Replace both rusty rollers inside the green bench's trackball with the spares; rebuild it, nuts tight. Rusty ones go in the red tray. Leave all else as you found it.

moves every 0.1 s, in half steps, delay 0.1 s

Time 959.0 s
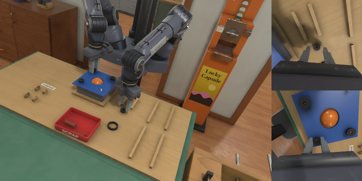C536 R472638465500600500437500422023e443536523 L513648418500600500567500426041e558560475

R502500500498524500500
hold
hold
R502498502
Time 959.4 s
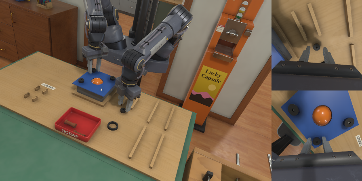C536 R472639465500600500422500437033e445535523 L513648418500600500567500426041e558560475

R502498502500490500500
R502498502500450502500e484510495
R500498502500406502500
R500498502500386500500
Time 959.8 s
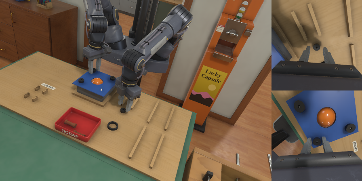C536 R473638465500600500441500419033e444535523 L513648418500600500567500426041e558560475

R502498502500384500500
R500500502500384500500e470522493
R500500502500384500500
R500500502500382500500
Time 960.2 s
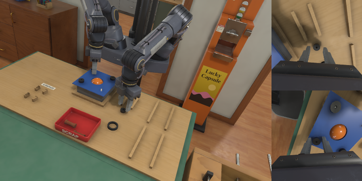C536 R472638465500600500525500403033e438539523 L513648418500600500567500426041e558560475

R502498502500382500500e472524493
R502498502500386500500
R500498502500382502500
R502498502500382502500e474526491
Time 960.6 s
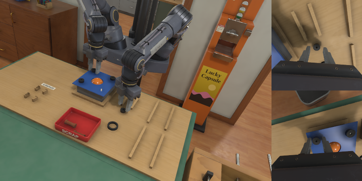C536 R472638465500600500591500459033e432543522 L513648418500600500567500426041e558560475

R502500502500382500500
R500500500500384500500
R502500502500384500500e476530491
R502498502500384500500
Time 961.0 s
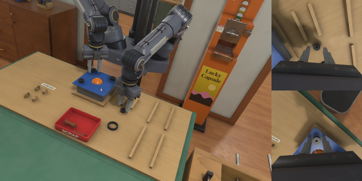C536 R472638465500600500590500545033e427548521 L513648418500600500567500426041e558560475

R500498502500382500500
R502498502500386502500e480530491
R502500502500384502500
R502500502500382500500
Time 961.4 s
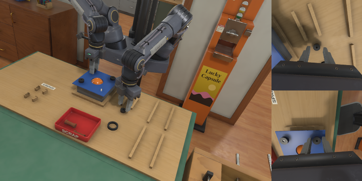C536 R472638465500600500522500597033e422554520 L513648418500600500567500426041e558560475

R502498502500382500500e480534491
R502498502500384500500
R500500502500382500500
R500498502500386500500e484532493
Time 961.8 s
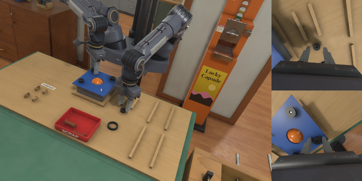C536 R472638465500600500438500578033e418561518 L513648418500600500567500426041e558560475

R502498502500382500500
R502500500500382500500e486534491
R502500500498382500500
R502498502498384500500e490530494
